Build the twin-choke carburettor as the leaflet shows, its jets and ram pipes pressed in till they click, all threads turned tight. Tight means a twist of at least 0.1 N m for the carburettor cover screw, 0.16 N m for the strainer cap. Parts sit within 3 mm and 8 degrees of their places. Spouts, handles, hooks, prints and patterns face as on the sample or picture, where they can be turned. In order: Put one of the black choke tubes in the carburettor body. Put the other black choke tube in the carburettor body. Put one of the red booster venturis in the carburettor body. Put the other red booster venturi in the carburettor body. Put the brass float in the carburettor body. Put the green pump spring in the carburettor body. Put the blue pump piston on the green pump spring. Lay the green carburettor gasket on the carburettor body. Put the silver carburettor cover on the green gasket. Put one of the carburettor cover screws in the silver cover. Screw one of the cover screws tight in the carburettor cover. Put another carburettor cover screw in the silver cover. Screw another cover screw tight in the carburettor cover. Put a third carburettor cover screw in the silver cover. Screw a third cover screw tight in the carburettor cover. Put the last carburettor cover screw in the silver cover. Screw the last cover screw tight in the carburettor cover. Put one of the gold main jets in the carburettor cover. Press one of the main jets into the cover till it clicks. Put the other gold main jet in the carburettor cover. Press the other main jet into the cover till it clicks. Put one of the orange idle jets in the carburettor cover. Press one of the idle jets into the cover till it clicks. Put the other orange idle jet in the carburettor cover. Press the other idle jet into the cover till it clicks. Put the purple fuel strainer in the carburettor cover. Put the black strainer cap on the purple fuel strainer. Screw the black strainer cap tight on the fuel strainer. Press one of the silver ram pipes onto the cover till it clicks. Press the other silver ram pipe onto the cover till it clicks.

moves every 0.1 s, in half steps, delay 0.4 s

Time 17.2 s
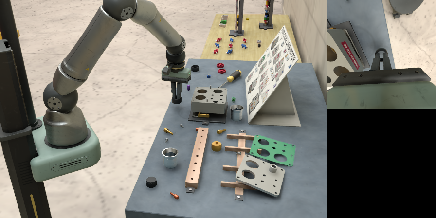C528 R507673607500600500407500537009e464564547

R588490485e544536496
R577494487e540534501
R549506492e528524502
R522518496e516514501
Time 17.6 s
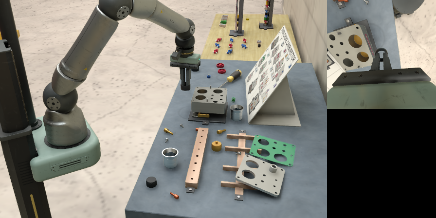C528 R519659605500600500407500537009e462562544

Re507504500
R500504500
hold
hold
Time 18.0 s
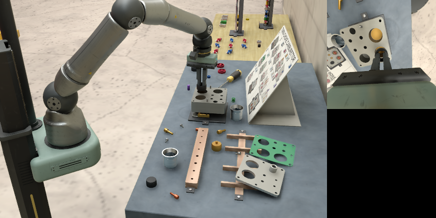C528 R533660602500600500407500537009e470570544

hold
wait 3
R500502500
R500506500
R500512500
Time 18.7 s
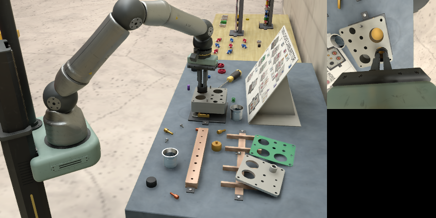C528 R533661602500600500407500537009e471570544

R500516500
R500518500
R500520500
R500522500
R500524500
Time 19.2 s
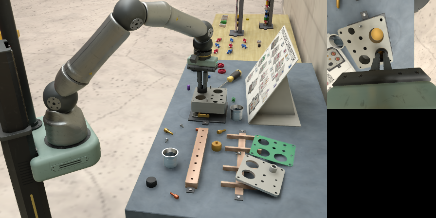C528 R533662602500600500407500537009e472571544

R500524500
R500524500
R500522500
R500514500
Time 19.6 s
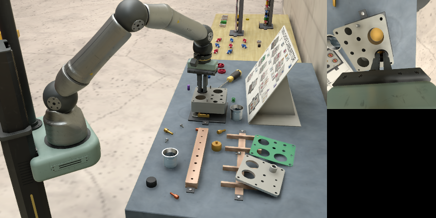C528 R533666602500600500407500537009e473572544

hold
hold
hold
R500506500500500500495
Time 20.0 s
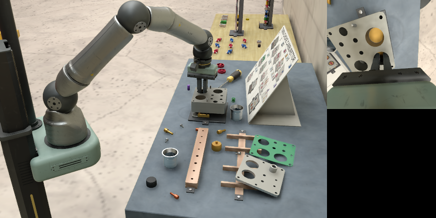C528 R533670602500600500407500537009e475573544

R500506500500500500495
hold
hold
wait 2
R501484498
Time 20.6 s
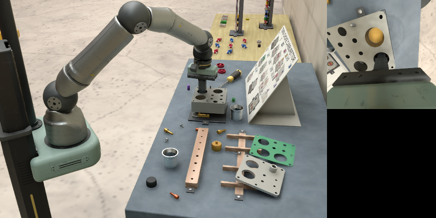C528 R533671602500600500407500537000e475574544

R501464498
R500438500502502497500
R500422507505504496500
R500432536509506494500e481484504
R501460570510508492540e497498519
